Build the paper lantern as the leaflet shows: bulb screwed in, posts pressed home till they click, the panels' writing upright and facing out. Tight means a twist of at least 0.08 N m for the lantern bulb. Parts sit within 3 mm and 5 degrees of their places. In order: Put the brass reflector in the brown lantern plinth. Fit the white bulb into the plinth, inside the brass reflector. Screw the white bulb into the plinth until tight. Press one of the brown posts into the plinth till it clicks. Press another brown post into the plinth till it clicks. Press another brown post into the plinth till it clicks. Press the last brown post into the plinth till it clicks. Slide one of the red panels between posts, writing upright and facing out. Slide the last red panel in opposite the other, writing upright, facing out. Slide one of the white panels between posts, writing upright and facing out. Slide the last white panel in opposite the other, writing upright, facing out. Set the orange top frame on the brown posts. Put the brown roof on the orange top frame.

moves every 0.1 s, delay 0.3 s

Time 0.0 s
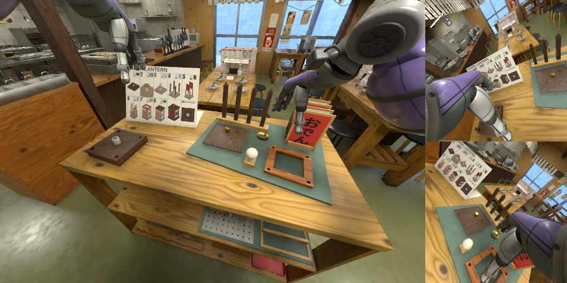C539 R550548335500600500488500599096t515488623i521606624m504606625r487607622e606543278 L453521342500600500511500401096t515512623i521394624m504394625r487393622e405508274 E493540

hold
Lm500502500
Li498500500m500519499r500511501
Li496500500m500544485r500542494
Li495500500m501554462r502563467
Lm502539457r503549448
Li498500500m502516471r502521457
Lr501502478
Lm500501494r500499492
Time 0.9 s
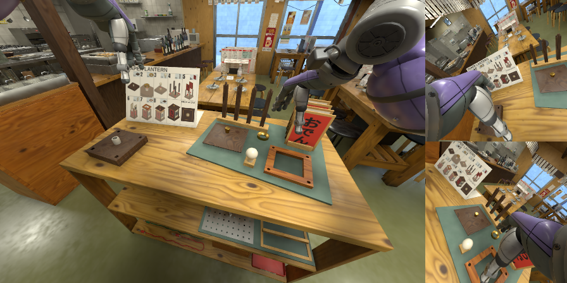C539 R550548335500600500488500599096t515488623i521606624m504606625r487607622e606543278 L453521342500600500511500401076t515512623i517395624m505448598r489451601e405508274 E493540

Lm500500495
R500497500 L500497500r500500499e501502502
R500490500e502488498 L500490499e504503506
R500482500501500500500e503478496 L500482499e507499507
R500475499e502473496 L500475499501500500500e509494507
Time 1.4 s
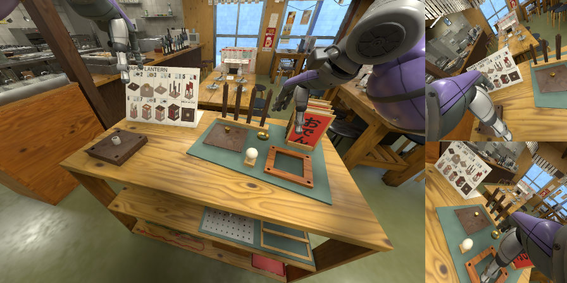C539 R550548335500600500488500599096t515488623i521606624m504606625r487607622e606543278 L453521343500600500511500401072t515512623i515394624m506456575r490459566e405508275 E493540

R500470499e500470497 L501469499e511489507
R500471500e500471497 L500471499e510485504
R500475500e501473496 L500476500e508484502
R500479500e501476495 L500479500e506485501
R500479499e501476495 L500479500e507485500
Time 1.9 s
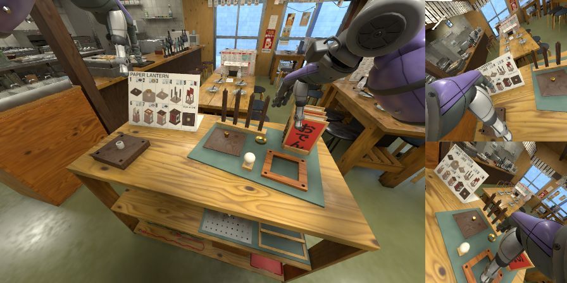C539 R550545337500600501488499599096t515488623i521606624m504606625r487607622e606539280 L453517345500600501511501401072t515512623i515394624m506456574r490460566e409515281 E493540

R500481500e501477494 L500481500e506486499
R500482500e501477493 L500482500e508488500
R500486501e501477492 L500487501e508490499
R500495501499500500500e501483492 L500496503499500500500e508497500
R500501501 L500502503e507504502
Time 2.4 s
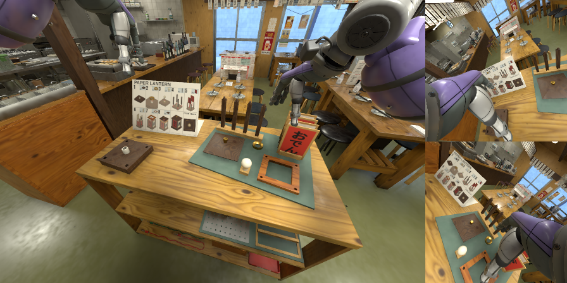C539 R549546341500600501488499599096t515488623i521606624m504606625r487607622e606540282 L452518348500600501511501401072t515512623i515394624m506456574r490460566e412519285 E493540

hold
L500501500
hold
hold
R512498494 Lt500495501i500504501
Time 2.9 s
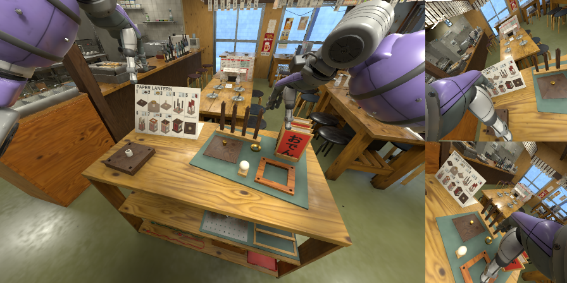C539 R549551344500600500488500599096t515488623i521606624m504606625r487607622e606540282 L452523352500600500511500401072t515512623i515394624m506456574r490460566e415525288 E493540

R525498487 Lt500490502i500510502
R536497479 Lt500488501i500512501
R542496476 Lt500494501i500506501
R543496475 Lt500486501i500514501m500500498r500500498
R541496476 Lt500500499i500502500m499500500r500500499
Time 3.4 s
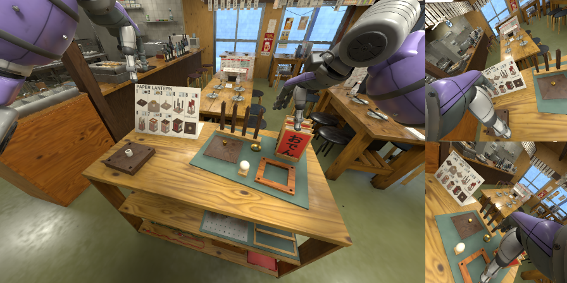C539 R556550340500600500488500599096t515488623i521606624m504606625r487607622e610539277 L452523352500600500511500401061t515505625i515402625m506456574r490460566e415525288 E493540

R535496480 Lt500500499i500501499m500500501r500500501
R527497485 Lt500502499i500496499m500500501r500500501
R515498492 Lt500478499i501521499m500500498r500500499
Lt500498500i500501500m501500500r500501500
R500500500 Lm500500501r500500501
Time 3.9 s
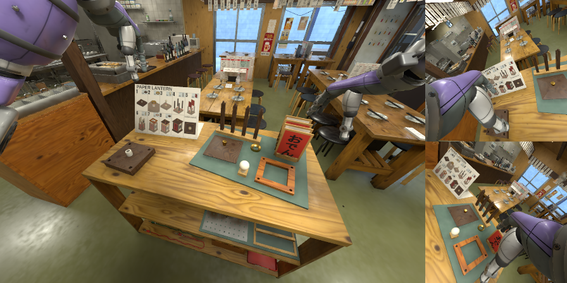C539 R576549329500600500488500599096t515488623i521606624m504606625r487607622e623532253 L452523352500600500511500401049t515498624i515411626m506456574r490460566e415525288 E493540

Lm500500501r500500501
hold
B500500499
Li500499500 B505500491
L500500500 B512500476
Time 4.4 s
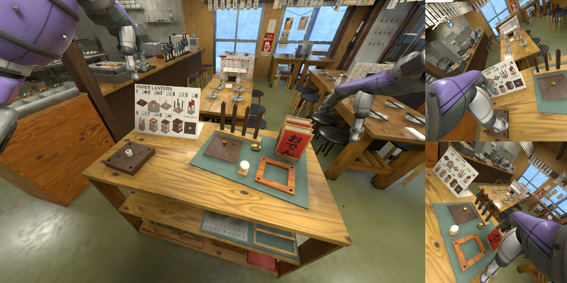C539 R579548327500600500488500599096t515488623i521606624m504606625r487607622e624529248 L452523352500600500511500401046t515495625i515412626m506456574r490460566e415525288 E493540

B521499459
B528498444
B533498434
B535498431
B535498431
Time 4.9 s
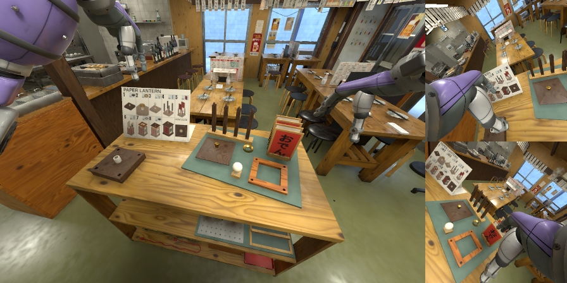C539 R579548327500600500488500599096t515488623i521606624m504606625r487607622e624529248 L452523352500600500511500401047t515496624i515411626m506456574r490460566e415525288 E493540

B532498437
B526498448
B518499463
B509500480
hold
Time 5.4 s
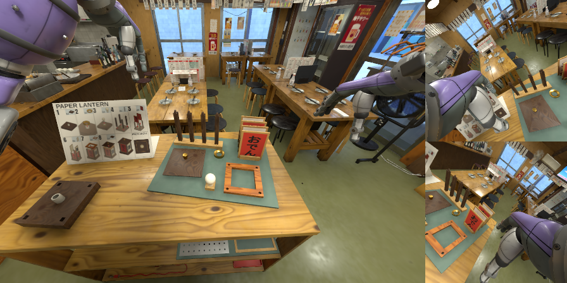C539 R579548327500600500488500599096t515488623i521606624m504606625r487607622e624529248 L452523352500600500511500401047t515496624i515411626m506456574r490460566e414525284 E493540

hold
hold
hold
hold
hold
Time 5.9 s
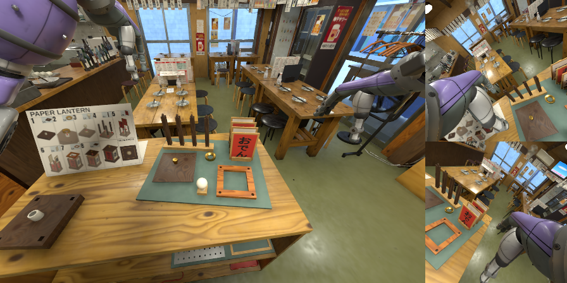C539 R579548327500600500488500599096t515488623i521606624m504606625r487607622e624529248 L452523352500600500511500401047t515496624i515411626m506456574r490460566e415525288 E493540

hold
E503500
E520498
E549495
E584491
E614487
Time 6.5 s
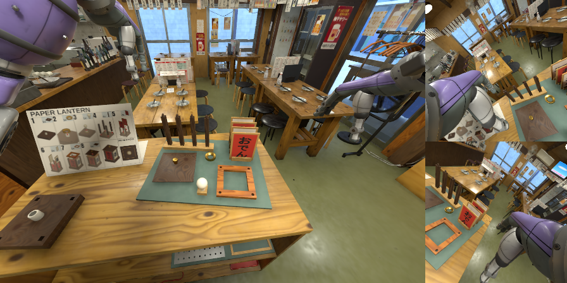C539 R579548327500600500489500599096t515488623i521606624m504606625r487607622e624529248 L452523352500600500511500401047t515496624i515411626m506456574r490460566e415525288 E493540

E630485
E631485
E615487
E586491
hold
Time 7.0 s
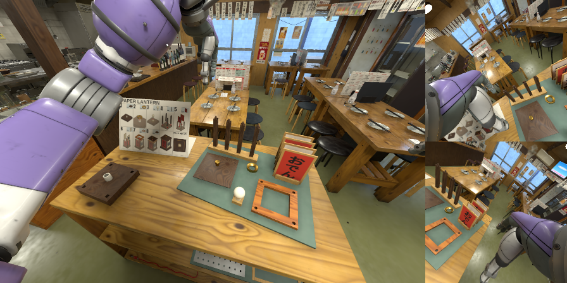C536 R612549285500600500531500595096t515488623i521606624m504606625r487607622e621530194 L507524360500600500469500405047t515496624i515411626m506456574r490460566e447526317 E518537

hold
hold
hold
hold
hold
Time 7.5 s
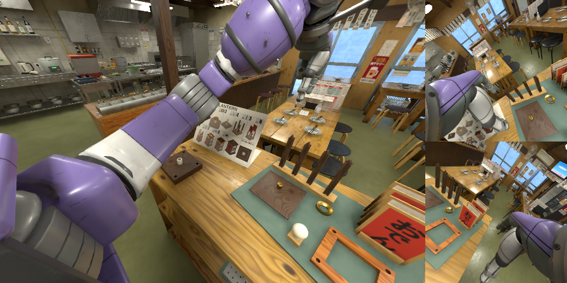C534 R626550231500600500568500573096t515488623i521606624m504606625r487607622e595532145 L563525344500600500432500427047t515496624i515411626m506456574r490460566e490527330 E543534

hold
L510506496501503501500e502496499
L521514492503507503500e507496497
L527526490505510504500e511505496
L528536490506511505500e512515496
L526544491506512505500e510521497
